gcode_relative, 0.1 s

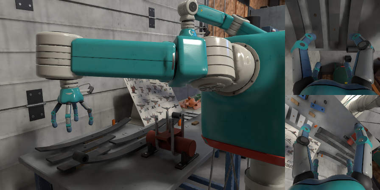R 400 -130 371, 0 0 -100, 0 100 0, 126, tips 0 -73 123, 72 0 123, 0 72 123, -72 0 123. L 506 391 159, -1 -1 -100, -59 -81 1, 106, tips 0 60 123, 60 0 124, 0 -60 123, -60 0 123. Base. Camera -202 704 381, 73 -66 -17, -68 -74 -3

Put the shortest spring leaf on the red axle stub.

T1 G91 G1 X-0.9 Y0.0 Z0.3
T2 G91 G1 X-2.1 Y-4.6 Z-20.4 A0.0 B0.0 C0.0 S91.1
T2 M100 (thumb) 0.0 -1.3 0.1
T2 M100 (index) -2.4 0.0 0.0
T2 M100 (middle) 0.0 2.4 0.0
T2 M100 (ring) 2.4 0.0 0.0
M100 (base) 0.6 -0.1 0.1
